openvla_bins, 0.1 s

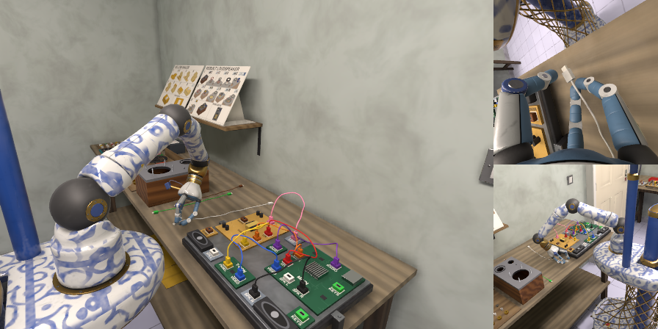R -241 213 1042, -22 92 -32, 22 37 90, 20, tips 0 -40 146, 8 3 147, -5 3 147. Base. Camera 588, 2 -94 -33

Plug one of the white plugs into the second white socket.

126 128 127 114 126 132 28 128 128 128 128 128 128 128 128 128 128 128 128
